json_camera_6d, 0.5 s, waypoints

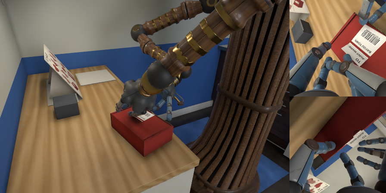R 5 49 863, -71 65 -26, -36 -66 -66, 24, tips 0 -22 179, 146 0 157, 0 22 179, -146 0 157. L -69 40 740, -41 36 84, 84 -21 50, 0, tips 0 -28 159, 32 -5 189, -1 -37 190, -30 7 189. Base. Camera 1382, 1 -89 -46
{"right": {"position": [0.005, 0.049, 0.863], "rotation": [0.599, 0.374, -0.708, -0.362, -0.662, -0.656], "gripper": 0.024, "thumb": [0.000, -0.022, 0.179], "index": [0.146, 0.000, 0.157], "middle": [0.000, 0.022, 0.179], "ring": [-0.146, 0.000, 0.157]}, "left": {"position": [-0.069, 0.040, 0.740], "rotation": [-0.357, -0.910, 0.213, 0.840, -0.213, 0.499], "gripper": 0.000, "thumb": [0.000, -0.028, 0.159], "index": [0.032, -0.005, 0.189], "middle": [-0.001, -0.037, 0.190], "ring": [-0.030, 0.007, 0.189]}, "base": [0.000, 0.000, 0.000]}

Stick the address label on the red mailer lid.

{"right": {"position": [0.006, 0.047, 0.862], "rotation": [0.599, 0.372, -0.709, -0.360, -0.666, -0.654], "gripper": 0.023, "thumb": [0.000, -0.022, 0.179], "index": [0.145, 0.000, 0.158], "middle": [0.000, 0.022, 0.178], "ring": [-0.146, 0.000, 0.158]}, "left": {"position": [-0.069, 0.040, 0.742], "rotation": [-0.357, -0.912, 0.205, 0.840, -0.217, 0.497], "gripper": 0.000, "thumb": [0.000, -0.029, 0.159], "index": [0.032, -0.005, 0.190], "middle": [-0.001, -0.032, 0.190], "ring": [-0.029, -0.001, 0.188]}, "base": [0.000, 0.000, 0.000]}
